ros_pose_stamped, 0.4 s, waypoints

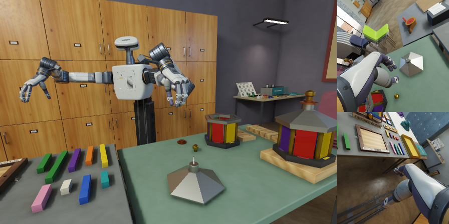R 603 -272 281, 0 0 -100, 100 0 0, 96, tips 15 -12 123, 21 106 124, 4 106 125, -13 107 122, -28 104 102. L 602 547 274, 0 0 -100, -50 -87 0, 22, tips 15 -28 124, 23 -65 126, 6 -66 126, -10 -40 66, -22 -39 59. Base. Camera 1179 741 368, -91 -35 -21, -35 94 -4
right_pose: {position: {x: 0.6026, y: -0.2724, z: 0.2811}, orientation: {x: -0.707, y: -0.707, z: 0.000, w: 0.002}}
right_gripper: {position: 0.0960}
right_thumb: {thumb_x: 0.0150, thumb_y: -0.0120, thumb_z: 0.1231}
right_index: {index_x: 0.0211, index_y: 0.1056, index_z: 0.1242}
right_middle: {middle_x: 0.0039, middle_y: 0.1063, middle_z: 0.1253}
right_ring: {ring_x: -0.0125, ring_y: 0.1067, ring_z: 0.1216}
right_little: {little_x: -0.0281, little_y: 0.1044, little_z: 0.1022}
left_pose: {position: {x: 0.6017, y: 0.5467, z: 0.2735}, orientation: {x: -0.966, y: 0.257, z: -0.001, w: 0.001}}
left_gripper: {position: 0.0223}
left_thumb: {thumb_x: 0.0148, thumb_y: -0.0282, thumb_z: 0.1244}
left_index: {index_x: 0.0231, index_y: -0.0653, index_z: 0.1256}
left_middle: {middle_x: 0.0060, middle_y: -0.0658, middle_z: 0.1256}
left_ring: {ring_x: -0.0099, ring_y: -0.0399, ring_z: 0.0658}
left_little: {little_x: -0.0218, little_y: -0.0393, little_z: 0.0591}
base: {forward: 0.0000, left: 0.0000, turn_left: 0.000}

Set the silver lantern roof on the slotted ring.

right_pose: {position: {x: 0.6011, y: -0.2705, z: 0.2826}, orientation: {x: -0.707, y: -0.707, z: 0.000, w: 0.000}}
left_pose: {position: {x: 0.6001, y: 0.5486, z: 0.2734}, orientation: {x: -0.966, y: 0.257, z: -0.002, w: 0.000}}
left_gripper: {position: 0.0222}
left_thumb: {thumb_x: 0.0146, thumb_y: -0.0277, thumb_z: 0.1243}
left_index: {index_x: 0.0231, index_y: -0.0654, index_z: 0.1256}
left_middle: {middle_x: 0.0060, middle_y: -0.0657, middle_z: 0.1259}
left_ring: {ring_x: -0.0099, ring_y: -0.0398, ring_z: 0.0652}
left_little: {little_x: -0.0216, little_y: -0.0393, little_z: 0.0592}
base: {forward: 0.0167, left: -0.0187, turn_left: 0.000}
